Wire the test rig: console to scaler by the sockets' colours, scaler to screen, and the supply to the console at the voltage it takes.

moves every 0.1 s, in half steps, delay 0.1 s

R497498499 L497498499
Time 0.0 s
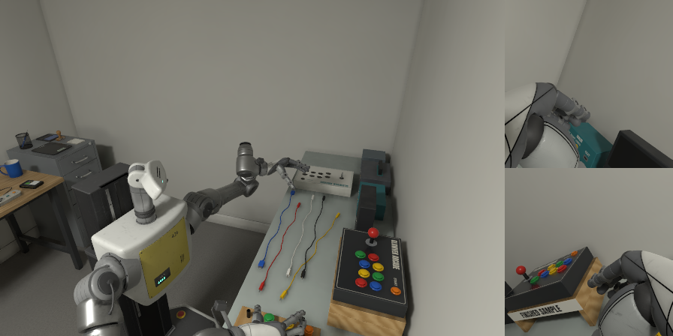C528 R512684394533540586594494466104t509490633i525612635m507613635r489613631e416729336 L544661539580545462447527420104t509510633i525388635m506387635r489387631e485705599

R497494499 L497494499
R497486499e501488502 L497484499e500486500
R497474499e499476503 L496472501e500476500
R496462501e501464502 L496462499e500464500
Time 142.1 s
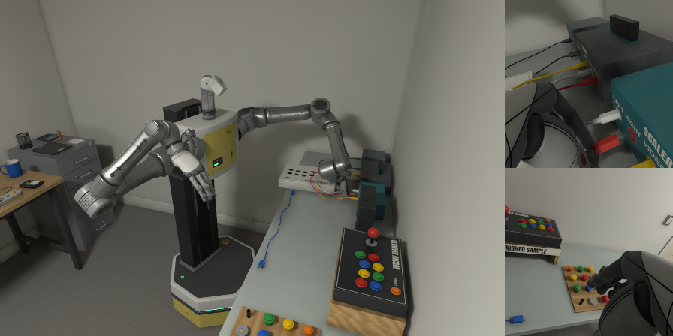C528 R452642485525597503555488418104t509490633i525612635m507613635r489613631e360647479 L614717591540591487468500405000t518459623i519440624m507452570r489454562e581622641

L501498502503502508500
L501496502503502508500
L499496503503502508500e498492494
L499496503503502508500e499494496
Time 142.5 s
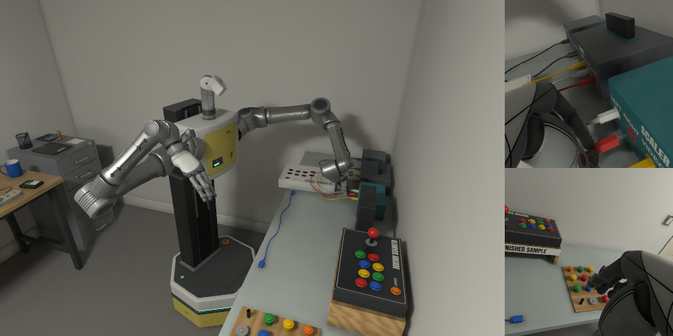C528 R452642485525597503555488417104t509490633i525612635m507613635r489613631e360647479 L614717591535593488467500406000t518459623i519440624m507452570r489454562e581622641

L503496501
L506498500501500502500
L506500500
L506500500
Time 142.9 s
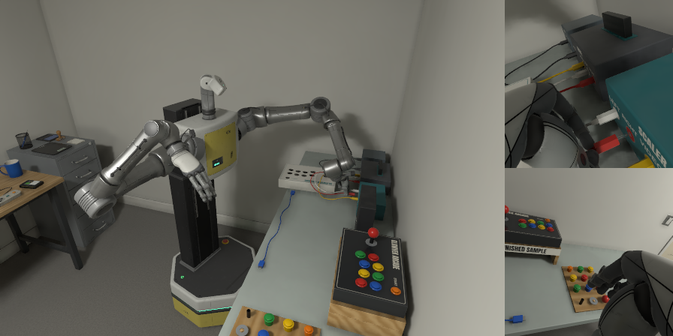C528 R452642485525597503555488418104t509490633i525612635m507613635r489613631e360647479 L615716591531594489466501406000t518459623i519440624m507452570r489454562e580621641

L506498500
L506498500
hold
Lt501494498i501505498
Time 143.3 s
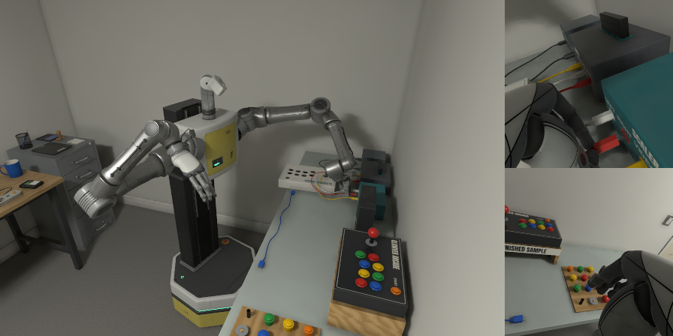C528 R452642485525597503555488418104t509490633i525612635m507613635r489613631e360647479 L616716591531594489466501406000t518459623i519440624m507452570r489454562e580621640

Lt501493497i501506497
Lt501492497i501507497m500499499r500500499
L503498501t501491496i501509496
L506498500t501490496i502510495m500499498
L510498499t501489496
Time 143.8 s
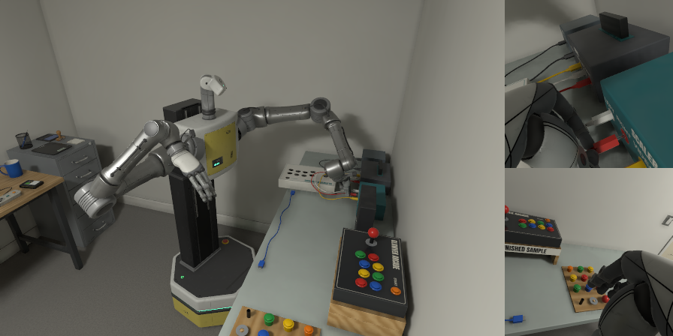C528 R452642485525597503555488418104t509490633i525612635m507613635r489613631e360647479 L616716591531594489466501406000t518459623i519441624m507451569r489454561e580621640

L514500497t501489496r500499499
L516500497t501489496
L516498497
L518498496
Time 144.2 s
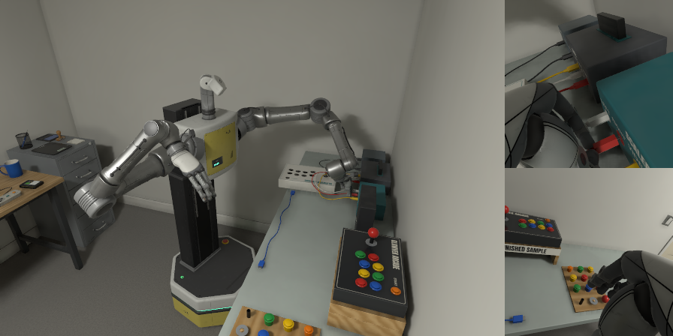C528 R452642485525597503555488418104t509490633i525612635m507613635r489613631e360647479 L618716590531595489466501406000t518458623i520441624m507451568r489453560e580622640

L518500496
hold
hold
hold
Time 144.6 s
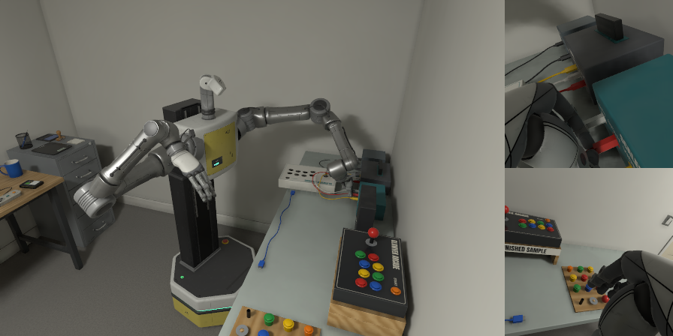C528 R452642485525597503555488418104t509490633i525612635m507613635r489613631e360646479 L619716590531595489466501406000t518458623i520441624m507451568r489453560e580622639

L506498500
L504498501t501489495
L503498501t501494497i501506497m500501503r500501502
L500498500t499503499i499497499m500502508r500503507
L498498501t499508500i499491500m500500508r500501508
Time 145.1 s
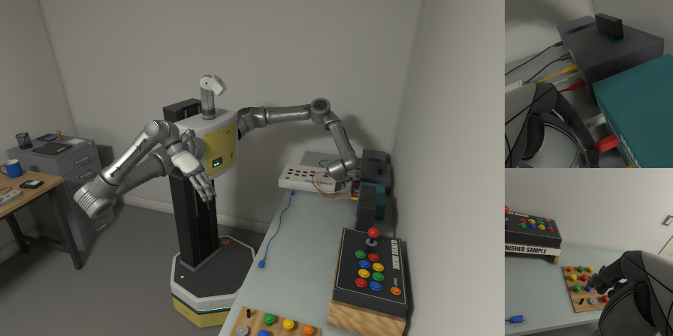C528 R452642485525597503555488417104t509490633i525612635m507613635r489613631e360646479 L619716590531594489466500406000t518458623i520441624m507451568r489453560e580622639

Lt498509500i498490500m500501509r500503508
L495498504t499510500r500501505
L493496505t499508500i500498500
L495486504t499504500
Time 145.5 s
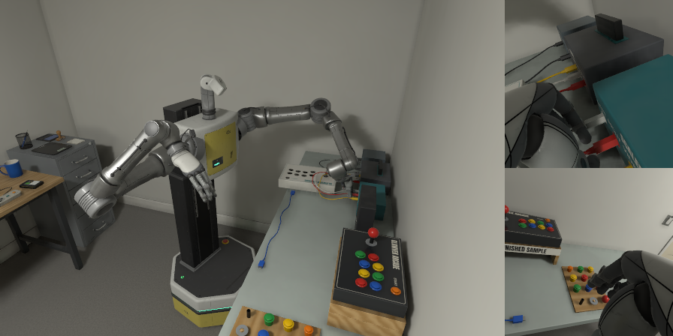C528 R452642485525597503555489417104t509490633i525612635m507613635r489613631e360647479 L619716590531594489466500406008t517466622i518431624m507453579r489457570e580622640

L495474504t500499500i500501500
L491460505
L485452505500498500500
L460462508500486500500
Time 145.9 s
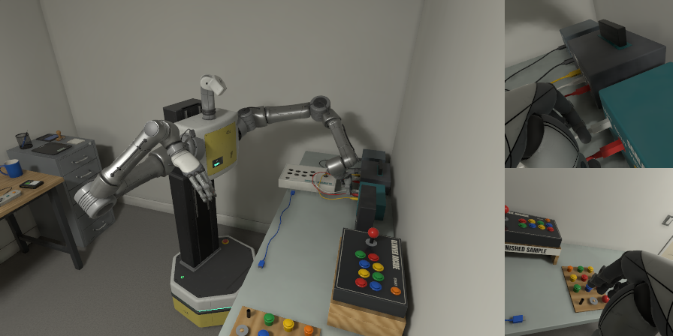C528 R452642485525597503555489417104t509490633i525612635m507613635r489613631e360647479 L617711590531594489466500406010t517469622i518431624m507453580r489456571e580618641

L439480507501474497500t500499500
L430494506502468495500
L429504504504464494500t500502500i500498500
L434506504504462494500t499505500i499495500
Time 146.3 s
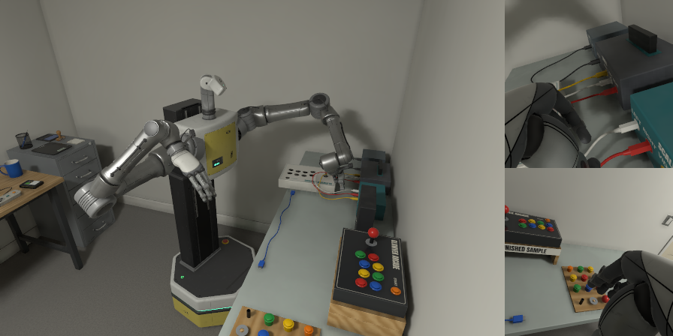C528 R452642485525597503555488417104t509490633i525612635m507613635r489613631e360647479 L606706592535594495481501402009t517468622i518431624m507453580r489456571e579616640

L440504504502462495500e497516461
L446502504503464497500e492500460
L448500504503464497500e492500458
L452500502502462495500e493500469
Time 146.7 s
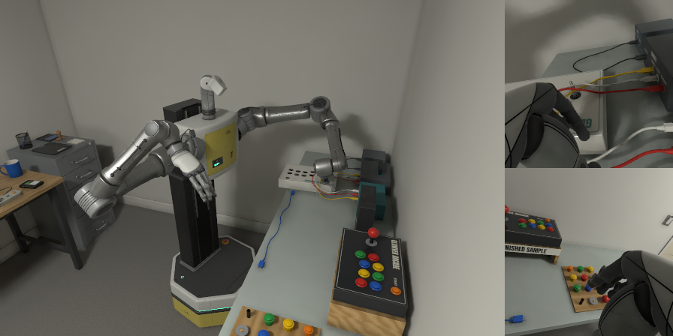C528 R452642485525597503555488418104t509490633i525612635m507613635r489613631e360647478 L593706593538592507508504400016t516472622i517426624m507453580r489456571e578618632

L453502504502462495500e491498463
L453502504502462495500e493500473
L454500501502462495500
L455500503502462495500
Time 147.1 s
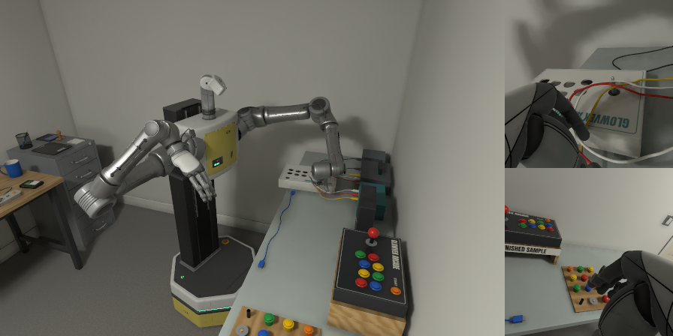C528 R452642485525597503555488417104t509490633i525612635m507613635r489613631e360647479 L583706593539590520536505407017t516472622i517426624m507453580r489456571e577617626

L455500503501464496500
L453502504501464496500
L453502504503462497500
L453502504503462497500
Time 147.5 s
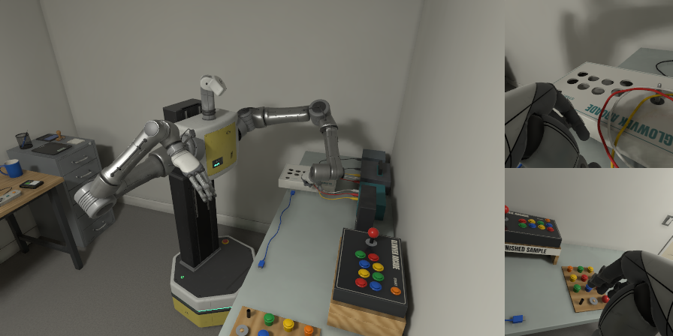C528 R452642485525597503555488418104t509490633i525612635m507613635r489613631e360646478 L572706594536588531560504420017t516472622i517426624m507453580r489456571e577620625

L453502506502464495500
L451504507502466495500
L449508505502466495500
L449514505501468496500
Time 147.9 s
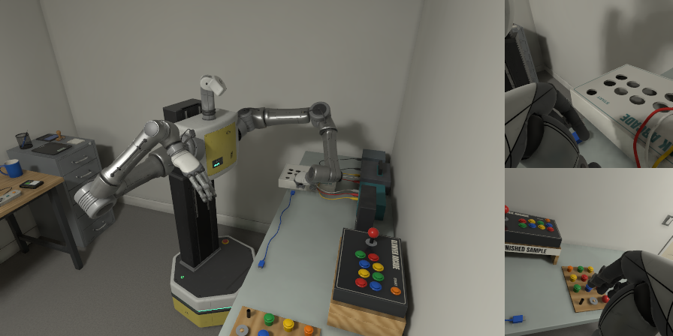C528 R452642485525597503555489418104t509490633i525612635m507613635r489613631e360647478 L562707595529586542579503439017t516472622i517426624m507453580r489456571e578623625

L447516506501470497500
L449518505501472497500
L453518506501474497500
L462514505499480498500
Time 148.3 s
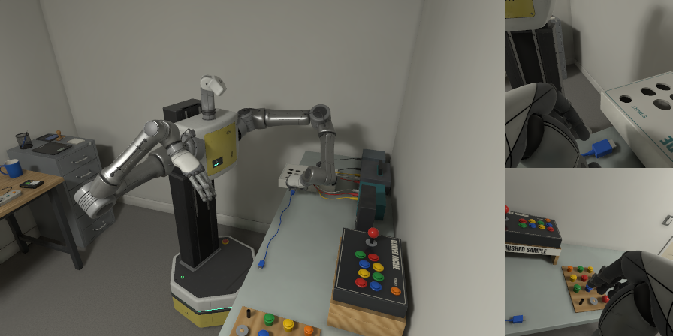C528 R452642485525597503555489418104t509490633i525612635m507613635r489613631e360647478 L551710596522584549590501457017t516472622i517426624m507453580r489456571e578626626

L472510506499486498500
L484506503
hold
hold
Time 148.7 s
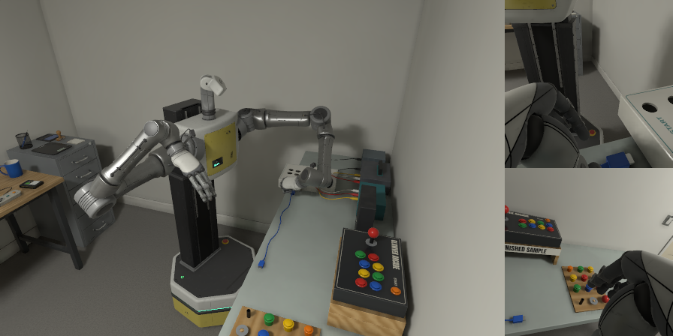C528 R452642485525597503555488418104t509490633i525612635m507613635r489613631e360647478 L544713596517583552595499469017t516472622i517426624m507453580r489456571e579629627

hold
L505510513
L507520525
L509528531
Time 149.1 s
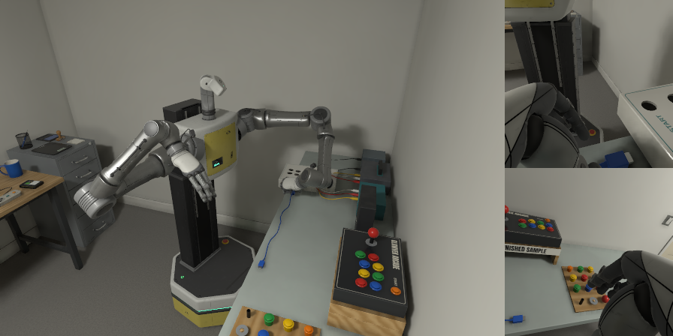C528 R452642484525597503555489417104t509490633i525612635m507613635r489613631e360647478 L544715598517584552595500469017t516472622i517426624m507453580r489456571e579629628

L509532533
L507532527
L504528518
L503522509
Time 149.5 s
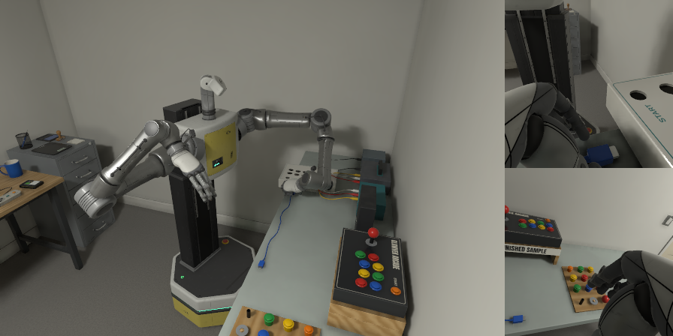C528 R452642485525597503555488418104t509490633i525612635m507613635r489613631e360647478 L546721604517584552595500469017t516472622i517426624m507453580r489456571e580633632

L500518506
L499510503
Lt500499501i500501501
L501506502t500496501i500504501
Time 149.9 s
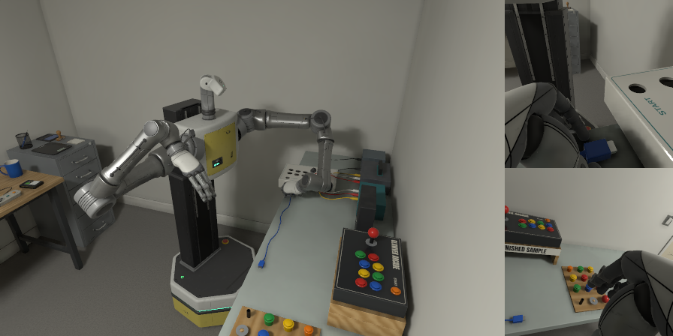C528 R452642485525597503555488418104t509490633i525612635m507613635r489613631e360647478 L546724604517584552595500469016t516473621i518427623m507453580r489456571e580635632

hold
Lt500496501i500505501
Lt500496501i500504501
Lt500496501i500504501
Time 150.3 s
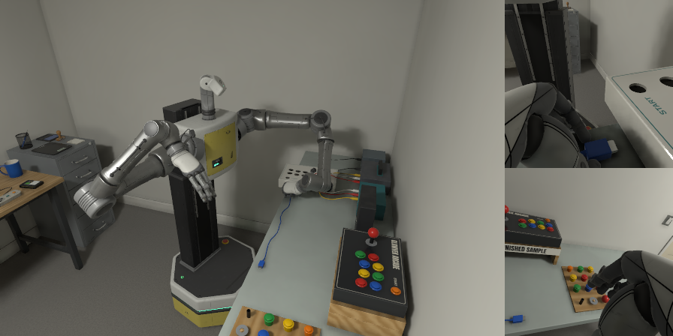C528 R452642485525597503555488417104t509490633i525612635m507613635r489613631e360647478 L546724604517584552595500469011t516469622i518431623m507453580r489456571e580635632

Lt501496500i501505500
Lt500500501i500501500
Lt501490497i502510495m500500499r500500499
Lt502480493i504519490m500500497r500500497
